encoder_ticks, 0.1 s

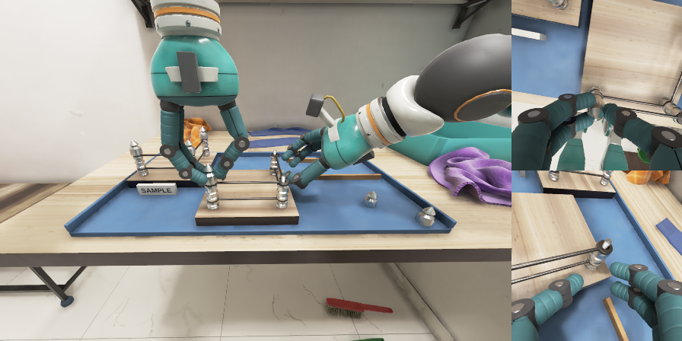R joints 68 66 -65 126 -147 41 -75, 496 -72 52, 53 55 -64, 85 -36 39, 27, tips 0 -23 145, 12 22 147, -12 22 147. L joints 98 48 -70 117 -94 91 7, 405 61 92, 0 0 -100, 13 -99 0, 7, tips 0 14 144, 12 -10 146, -12 -10 146. Torso joints 422. Base. Head -1 28. Camera 192 -1 203, 89 -1 -46, -1 -100 0
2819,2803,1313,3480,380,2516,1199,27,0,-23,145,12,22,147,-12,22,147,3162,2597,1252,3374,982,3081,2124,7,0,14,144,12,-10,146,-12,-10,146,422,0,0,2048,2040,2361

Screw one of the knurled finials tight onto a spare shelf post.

2817,2801,1310,3478,376,2519,1199,33,0,-29,147,12,21,147,-12,21,147,3165,2598,1252,3375,985,3080,1965,0,0,-7,133,12,8,138,-12,8,137,422,0,0,2048,2040,2360
